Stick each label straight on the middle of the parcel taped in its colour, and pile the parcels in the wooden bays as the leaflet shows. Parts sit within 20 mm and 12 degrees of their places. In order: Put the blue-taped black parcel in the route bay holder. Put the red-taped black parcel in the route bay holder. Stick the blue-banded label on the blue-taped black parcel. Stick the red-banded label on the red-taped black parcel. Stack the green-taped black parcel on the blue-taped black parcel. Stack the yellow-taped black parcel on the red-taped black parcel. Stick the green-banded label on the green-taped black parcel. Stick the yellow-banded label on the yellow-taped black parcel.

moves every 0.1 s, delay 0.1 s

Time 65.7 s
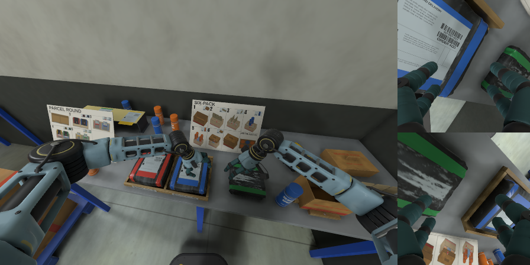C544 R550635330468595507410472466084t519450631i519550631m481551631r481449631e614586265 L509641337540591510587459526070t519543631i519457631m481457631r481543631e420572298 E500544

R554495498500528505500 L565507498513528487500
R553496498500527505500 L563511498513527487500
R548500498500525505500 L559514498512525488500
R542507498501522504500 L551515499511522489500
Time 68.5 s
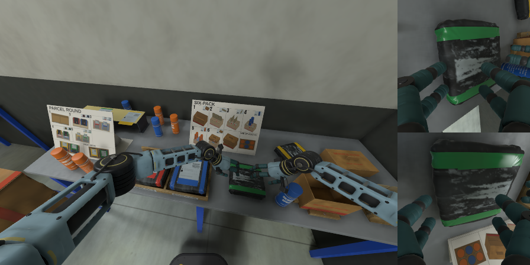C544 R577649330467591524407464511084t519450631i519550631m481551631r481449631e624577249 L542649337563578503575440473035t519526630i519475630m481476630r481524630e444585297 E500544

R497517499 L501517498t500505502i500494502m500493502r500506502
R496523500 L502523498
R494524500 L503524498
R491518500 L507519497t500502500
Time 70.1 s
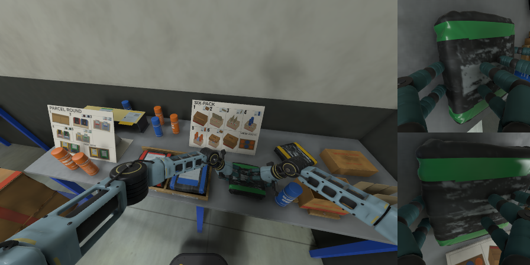C544 R573659332469592524407466511080t519444630i519540632m481537632r481443630e620584253 L546659337561579503577441474047t519529631i519466631m481466631r481529631e453589294 E500544

R485477506501496501500i500505500m500508500r500509502 L497478499500496497500i500513499m500514499
R477467513501491501500t500507502i500505500m500506500r500508502 L487467501500492498500i500515498m500516498
R469461519500486502500m500505500 L479459503500487498500i500516498m500517498
R462459526500481502500t500511502i500499500m500499500r500513502 L471458506500483498500m500517498
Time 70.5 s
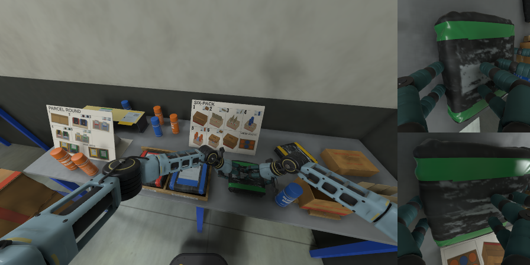C544 R568651334468592522406466506088t519441629i519545632m481546632r481440630e618584256 L542652338561579508578441479046t519529631i519466632m481466632r481529631e443584297 E500544

R457461531500478502500t500516502i500491500m500492500r500520503 L466460509500480498500i500516497m500517497
R453467533501477502500t500522502i500482499m500482499r500530502 L465467511500478498500m500517497
R451474534501476502500t500525502i500479498m500479498r500534501 L465474511500477497500i500516497e466482501
R448482534501476502500t500519502i500490499m500490499r500526502 L466482511500477497500m500517496e470490497
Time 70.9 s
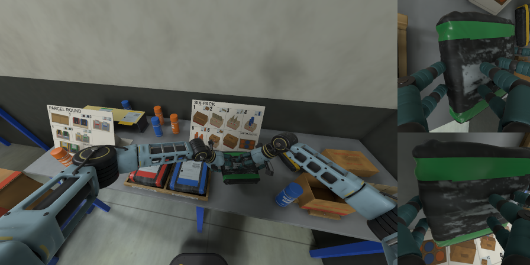C544 R557639345463592513408466483077t519444630i519537631m481536632r481444630e609588270 L529640342557579523581442498044t519529631i519468632m481468632r481529631e429576299 E500544

R447489533500475502500t500513502i500500501m500503501r500518502 L468487512500478497500i500517496m500519496
R448493530500477501500t500509501i500505501m500511501r500512502 L471491512501479497500i500518496m500520496
R452495526501479501500t500508502i500509501m500513501r500510502 L475492512501481498500i500519496m500521495
R461496519501484501500t500507501i500509500m500511500r500509502 L482494510501485498500i500519496m500521495
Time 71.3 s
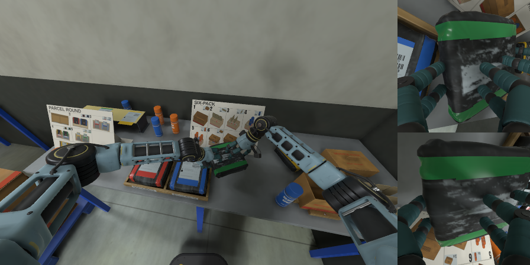C544 R542636357461592502416465458075t519444630i519536632m481536632r481444630e592587286 L516637347549579538578441520045t519529631i519468631m481467632r481529631e420575296 E500544

R471497512501488501500i500508500m500509500r500509502 L489495507501489498500i500519496m500521495
R481497504t500509502i500506500r500510502 L497496504i500518496
Rt500513503i500501500m500501500r500515503 L501497502m500519496
R493498497500499502500t500517503i500494500m500493500r500521503
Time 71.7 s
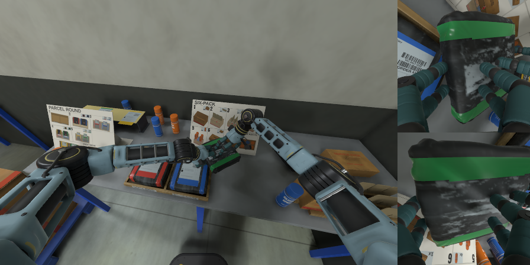C544 R535635362461592498422466448090t519439629i519544632m481545632r481438629e585585291 L511636349544579543575441530041t519529631i519472631m481472630r481530631e418576295 E500544

Rt500523503i500485499m500485499r500529503
Rt500528502i500479498m500479498r500537502 L505497501i500515497r500498500
Rt500523502i500487499m500489499r500530502 Lm500517497
Rt500516502i500497500m500502500r500521502 Li500515497 B499496505
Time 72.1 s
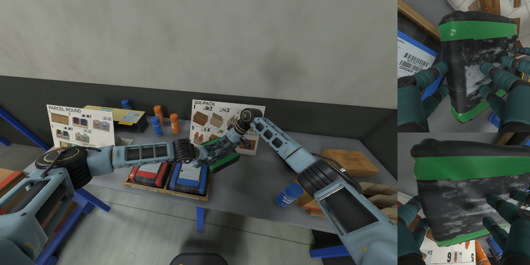C544 R535635362461592498422466448075t519444630i519535631m481530631r481444630e585585292 L510637349544579543575441530041t519529631i519471631m481471631r481530631e418576295 E500544

Rt500512502i500504501m500511501r500515502 Li500516497r500498500 B498490515
Rt500510502i500507501m500513501r500512502 B496483526
Rt500509502i500509500m500511500r500510502 B495477536
Rt500509502i500508500m500509500r500510502 Lm500520495 B494470546
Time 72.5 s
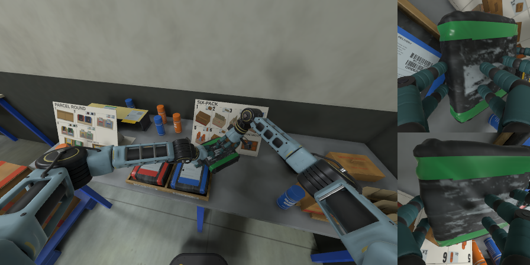C544 R535635362461592498422466448080t519442630i519538632m481538632r481442630e586585292 L511636349544579543575441530042t519529631i519471631m481470632r481529631e419576293 E500544

Rt500509502i500506500m500507500r500510502 B493464555
Rt500512502i500502500m500502500r500513503 Lr500499499 B492459562
Rt500517502i500494500m500495500r500520503 Li500515497 B491455569
Rt500523502i500485499m500485499r500529503 B491452574
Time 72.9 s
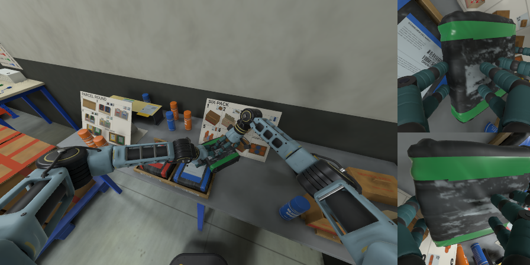C544 R535635362461592498422466448089t519439629i519544632m481545632r481438629e586585293 L511636349544578543575441530040t519529631i519472631m481472631r481529631e419576292 E500544

Rt500527502i500479498m500479498r500536502 Li500514497m500517496 B491449577
Rt500523502i500487499m500488499r500530502 B491447579
Rt500517502i500496500m500501500r500522502 Lr500499500 B491447580
Rt500512502i500503500m500510501r500515502 Li500515497 B491448579
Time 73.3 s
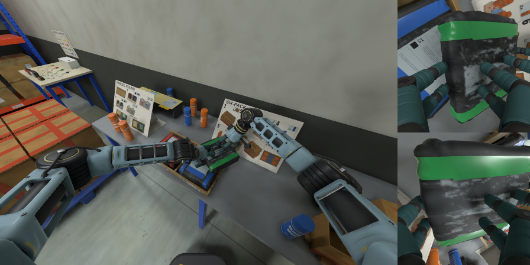C544 R535635363461592498422466448074t519445630i519535631m481528631r481444630e586585294 L510636349544579543575441530042t519529631i519471631m481470631r481528630e418576292 E500544

Rt500510502i500506501m500513501r500512502 B491450576
Rt500509502i500508501m500512501r500510502 Lr500500501 B491453573
Rt500509502i500508500m500509500r500510502 B492456567
Rt500509502i500507500m500507500r500510502 Lm500519495 B493460560
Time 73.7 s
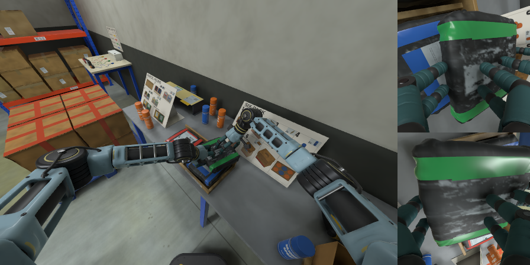C544 R535635362461592498422466448083t519441629i519540632m481541632r481441630e585585293 L511636349544579543575441530042t519529631i519471631m481470631r481529631e418576293 E500544

Rt500511502i500503499m500503499r500513502 B493466552
Rt500516503i500496500m500496500r500519503 B494472544
Rt500521503i500488500m500488500r500526503 Lm500518496 B495478534
Rt500524502i500483499m500483499r500532502 Li500514498 B497485523
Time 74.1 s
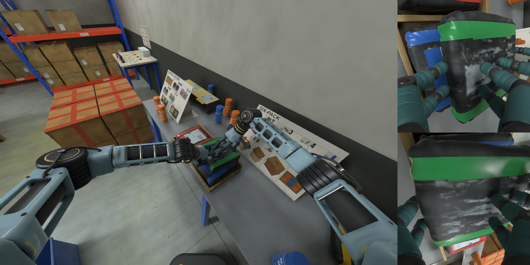C544 R534635362461592498422466448087t519439629i519542632m481543632r481439629e584585293 L510636349544579543575441530041t519529631i519472631m481472631r481530631e417576294 E500544

Rt500522502i500489499m500489499r500528502 B498492512
Rt500516502i500497500m500499500r500521503 Li500514498
Rt500512502i500503500m500508500r500515502
Rt500510502i500506500m500511500r500512502
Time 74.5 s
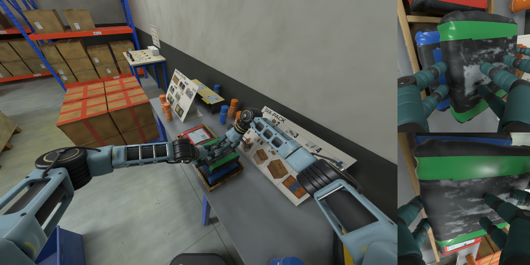C544 R535635362461592498422466448076t519443630i519536631m481532632r481443630e584585292 L510636349544579543575441530042t519529631i519470631m481470631r481529631e417576295 E500544

Rt500509502i500508500m500511500r500511502 Li500515497
Rt500509502i500508500m500509500r500510502
Ri500506500m500507500r500510502
Rt500510502i500504500
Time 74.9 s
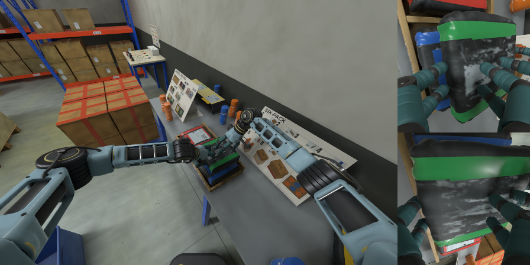C544 R535635362461592498422466448088t519439629i519543631m481544632r481439629e585585292 L511636349544579543575441530041t519529631i519471631m481471631r481529631e418576295 E500544

Rt500515502i500497500m500497500r500517503
Rt500519503i500490500m500490500r500523504 Lr500499499
Rt500524503i500483499m500482499r500531503
Rt500522503i500488500m500488500r500528503 Li500513497
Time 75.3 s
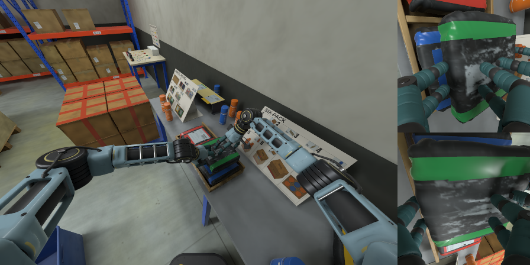C544 R535635362461592498422466448084t519440629i519540632m481541632r481440629e585585292 L511636349544579543575441530041t519529631i519472631m481472631r481530631e418576295 E500544

Rt500517502i500497500m500498500r500521502
Rt500513502i500503500m500507500r500516502
R491502493t500510502i500506500m500511500r500513502 L505498500
R490505492t500509502i500508500m500510500r500511502 L504502498
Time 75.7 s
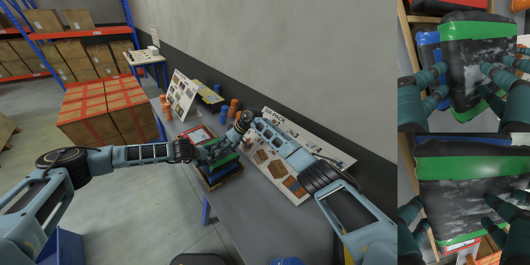C544 R535635362461592498422466448079t519442630i519537631m481536632r481442630e585585292 L511636349544579543575441530042t519529631i519471631m481471631r481529631e418576295 E500544

R490511492499498502500t500509502i500507500m500508500r500510502 L504508496501500498500
R491515492i500506500m500506500r500511502 L504514496
R492518493t500512502i500502500m500502500r500514503 L504516498
R493518494t500517502i500494500m500494500r500520503 L504516500r500500501
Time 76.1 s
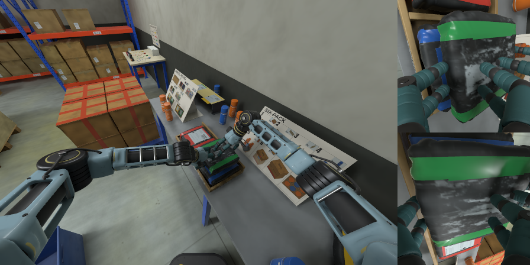C544 R534639361461592497422466447090t519439629i519545631m481546632r481438629e584587291 L510640348544579543575441531041t519529631i519472631m481472631r481529631e418578294 E500544

R494514495t500521503i500487500m500487500r500527504 L504512500m500517496
R494509496t500523503i500484500m500484500r500530503 L505507500502500498500i500512498
Rt500519503i500493500m500493500r500525503 L505502500
Rt500515502i500498500m500503500r500519502
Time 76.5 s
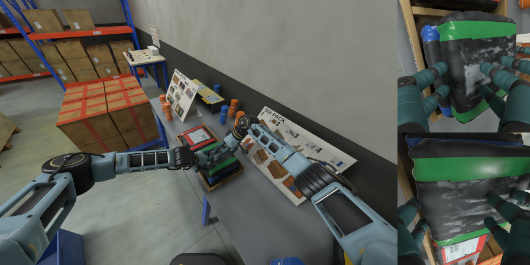C544 R534644361461592498422466447081t519442629i519539632m481534632r481441630e583588291 L510645347544578544575441531041t519529631i519471631m481472631r481530631e418580294 E500544

R492503495t500512502i500501500m500509500r500515502 Lr500499500
Rt500511502i500504500m500510500r500512502
Rt500510502i500505500m500509500r500511502 Lm500516496r500498500
Rt500507502i500504500m500505500r500508502 Lt500504500i500508499m500512497r500502500
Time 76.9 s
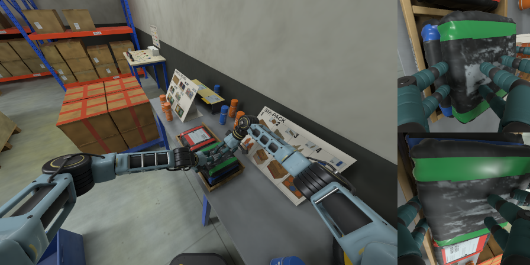C544 R534644361461592498422466447084t519441629i519541631m481541632r481440629e583588291 L510645348544578544575441531041t519529631i519472631m481472631r481530631e418581294 E500544

R494502496t500503501i500499500m500498500r500504501 L504499501i500507499m500511497
R496502497499499502500t500501500m500496500r500501500 L503499500i500506499m500510498r500502500
R498501498t500500501i500501500m500498500r500499501 L499498498i500505499m500509498r500502500
R501499500t500499501i500503500m500502500r500499501 L496496497m500508498
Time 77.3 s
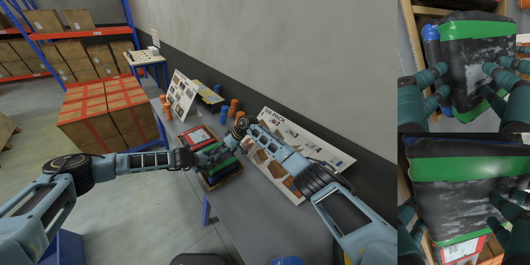C544 R533644361461592498423466446089t519437628i519542631m481541632r481436628e583588292 L510645347544578544574441530044t519532631i519472631m481473630r481532631e418581294 E500544

R503494501t500500501 L493491495i500503499m500507499
R504487500 L492485494i500501500m500504499
R505477497500501501500t500502501i500503500m500503500r500503501 L493479493500501499500i500496501m500499500
R506470493500503501500t500507502i500509500m500510500r500507502 L497474490500502499500i500493501m500492501
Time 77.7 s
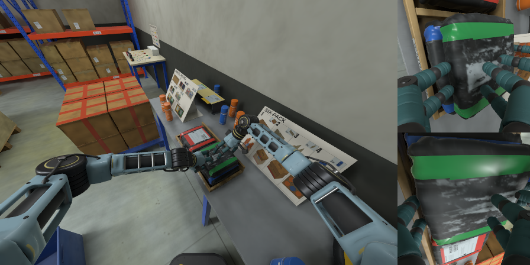C544 R534642361460592497423465446092t519436629i519545631m481544632r481436629e584587291 L508642346545577545574440530042t519533631i519475630m481479629r481533631e414579292 E500544

R508468483500506501500t500508502r500509502 L501473484500506500500m500490502
R510472472500510500500t500507501m500508499 L504475477500510500500m500491502e490484501
R513481461500513501500 L507481469500514499500m500495501e490485500
R513490455499515501500r500503500 L509486466500516499500
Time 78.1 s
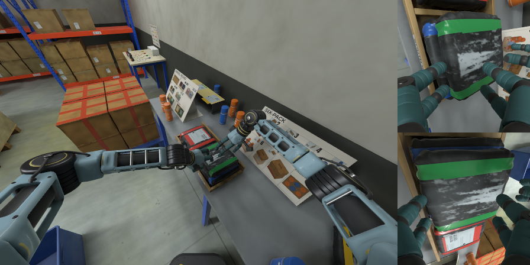C544 R537631355460592501419465453092t519444631i519553632m481553632r481444631e596587285 L508633340549577541576439524048t519533631i519469631m481469631r481533631e410574292 E500544

R511496460499513501500 L508491470500515499500i500499500
R508499470499509501500 L506494477500511499500m500499500
R504501483499505501500 L503497487
R501501492 L501499494499503500500
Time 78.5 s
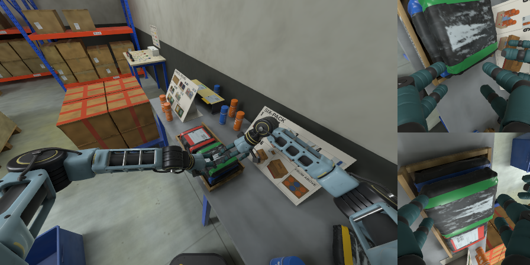C544 R540630344459591507413464465092t519445631i519553632m481554631r481446631e605588276 L511630331556576533578438511049t519533631i519468631m481468631r481533631e408572292 E500544

hold
hold
hold
hold
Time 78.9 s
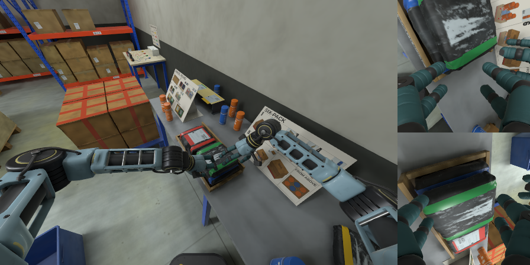C544 R541630342459591507413463466092t519445631i519553632m481554631r481446631e606588275 L511630330556577532578439511049t519533631i519468631m481468631r481533631e408572292 E500544

hold
R500500499 L500500499
R501500499
hold
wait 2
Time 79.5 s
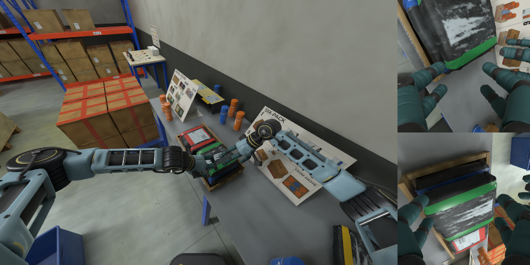C544 R541630342459591507413463466092t519445631i519553632m481554631r481446631e606588275 L511630330556577532578439511049t519533631i519468631m481468631r481533631e408572292 E500544

hold
B500499495
B499496485
B499493474
B499490463
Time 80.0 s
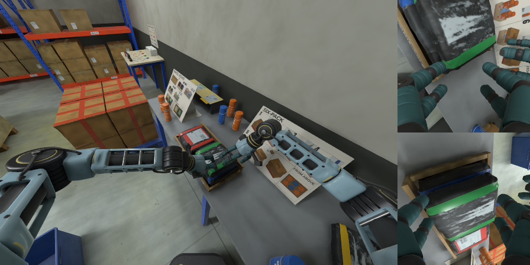C544 R541630342459591507413464466092t519445631i519553632m481554631r481446631e608588273 L512630330556577531578438511049t519533631i519468631m481468631r481533631e411572293 E500544

B498487454
B497485445
R501499498 B497483438
B497481431
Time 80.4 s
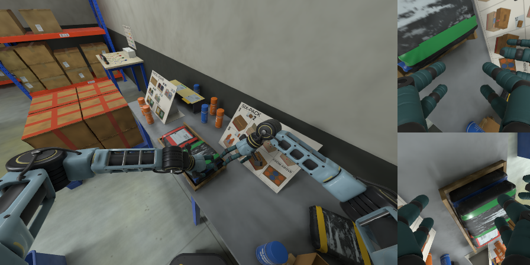C544 R541630342459591507413463466092t519445631i519553632m481554631r481446631e608588272 L511630330556577531578439511049t519533631i519468631m481468631r481533631e412572294 E500544

B496480426
B496479423
B496478421
L500499498 B496478420
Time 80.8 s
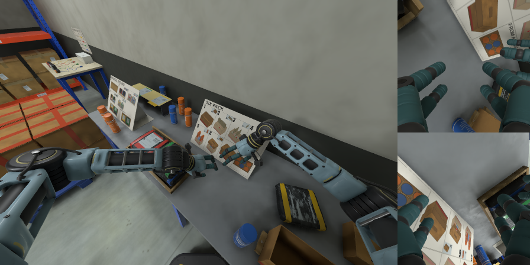C544 R541630342459591507413463466092t519445631i519553632m481554631r481446631e609588271 L511630330556577531578439511049t519533631i519468631m481468631r481533631e412572295 E500544

B496478420
B496479423
B496480428
B496482433
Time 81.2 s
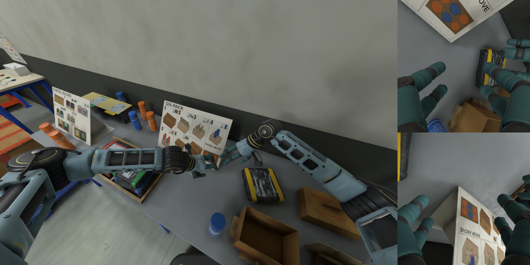C544 R541630342459591507413463466092t519445631i519553632m481554631r481446631e608588272 L511630330556577531578439511049t519533631i519468631m481468631r481533631e411572294 E500544

B497484439
B498486447
B498488457
B499491467
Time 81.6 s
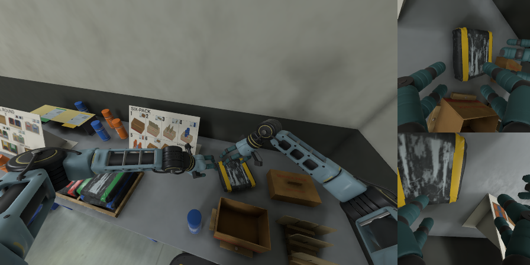C544 R541630342459591507413463466092t519445631i519553632m481554631r481446631e607588273 L511630330556577532578439511049t519533631i519468631m481468631r481533631e410572293 E500544

B499494477
B500496487
hold
hold
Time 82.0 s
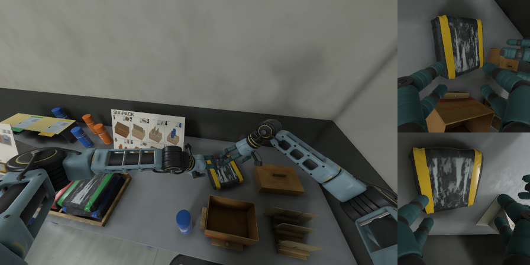C544 R541630342459591507413463466092t519445631i519553632m481554631r481446631e605588275 L511630330556577532578439511049t519533631i519468631m481468631r481533631e408572292 E500544

hold
hold
hold
hold
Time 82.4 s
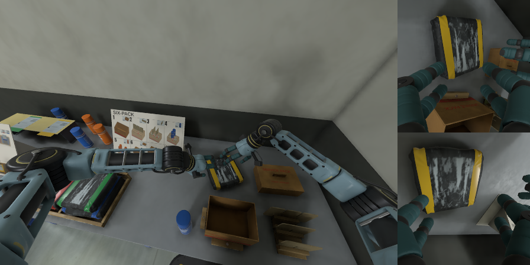C544 R541630342459591507413463466092t519445631i519553632m481554631r481446631e606588275 L512630330556577532578439511049t519533631i519468631m481468631r481533631e409572292 E500544

R504507502t500504501i500498500m500497501r500504501 L502507503t500498500i500503500m500504500r500496500
R508515505t500510501i500488501m500487501r500514501 L503516508t500491498i500514497m500514497r500486497
R515528511500501499500t500504501i500497501m500496501r500505501 L507529515500500501500t500497499i500505499m500505499r500495499
R520537514t500510500i500486500m500485500r500515500 L510538520t500490498i500515496m500515496r500485496
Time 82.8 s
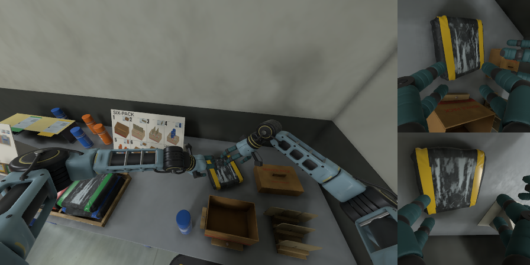C544 R543633344459591507413463466080t519452632i519548632m481548632r481453632e605589275 L512633332556577531578439511037t519528630i519475630m481475630r481526630e411574293 E500544

R520536513t500497499i500504499m500504499r500495499 L509537520t500502501i500495501m500495501r500504501
R515529510501501499500 L507529515
R509516505 L503516508501500500500
R503507501t500498500
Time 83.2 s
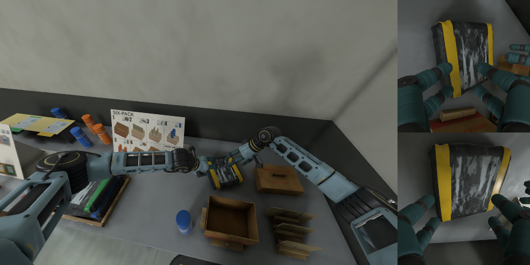C544 R549645348460591507413464467082t519451631i519548632m481548632r481452631e603591274 L515645338555577531579440511038t519528631i519474630m481474630r481526630e417579294 E500544

R500501499500501499500
hold
hold
R499504499 L500505500
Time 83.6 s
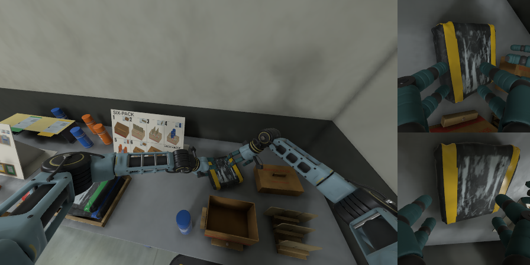C544 R550646349461592507412465468085t519449631i519550631m481550631r481450631e603591275 L515646339555577531579439510041t519529631i519471631m481471631r481528631e418579294 E500544

R498510499 L501511500
R497519499 L501520499
R496525499 L502526500
R495527498 L503527500e513510500
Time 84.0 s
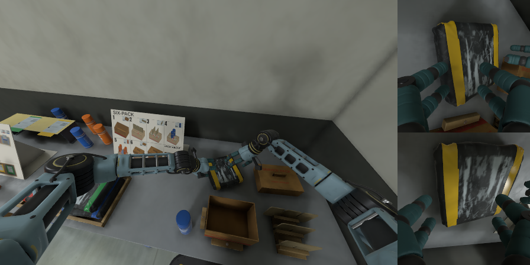C544 R549651349460592507412464468085t519449631i519551631m481550631r481450631e602593275 L516651339555577531579439510042t519529631i519471631m481471631r481528631e420582294 E500544

R493524498 L505523501500500500500
R491516496501500499500 L508516501
R488509495 L511509502
R488503495 L511503501
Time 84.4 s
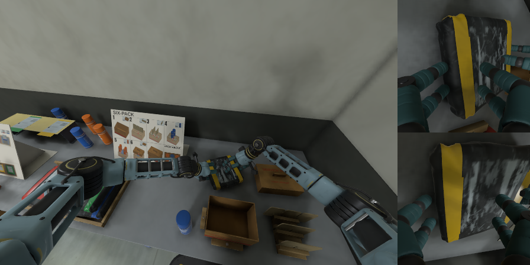C544 R547658348461592507412465468086t519449631i519551631m481550631r481449631e599595275 L518659340555578531579440511042t519529631i519471631m481470631r481528631e424585294 E500544

R489502496 L510501501
R491502497i500499500m500499500r500505501
Rt500510502i500493501m500493501r500513503 Li500505501m500505501
Rt500516503i500486501m500486501r500521503 Li500506501m500507501
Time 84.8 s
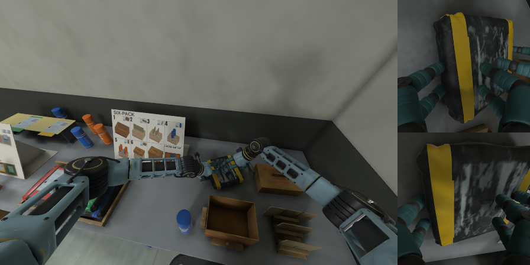C544 R545659348463592508411467468092t519442629i519550631m481550631r481441629e599595276 L520659341554578531580441511046t519529631i519466630m481466631r481528631e427585295 E500544

Rt500521502i500480500m500479500r500529502 Li500508501m500508501
Ri500485499m500484499 Li500509500m500510500
R493501497t500514502i500494500m500498500r500519502 Li500510500m500511500
R492498497t500510502i500499500m500507500r500514502 L506497500i500511500m500512499
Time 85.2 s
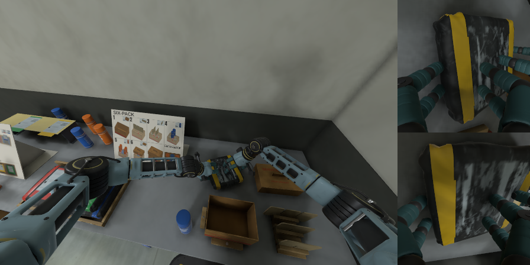C544 R546659348463592508411467468080t519445630i519541632m481531632r481445630e599595276 L519659341553579531580442511047t519529631i519466631m481466631r481528631e426585295 E500544

R492492497t500508502i500502500m500511500r500511502 L506491500i500512500m500513499
R491478496499500502500t500508502i500504500m500510500r500510502 L504477500501502497500i500513499m500514499
R489462494500502502500t500507502i500506500m500508500r500509502 L501461499501503497500i500515499m500515499
R485447490500504502500i500505500m500506500r500509502 L495446496501505498500i500516498m500517498
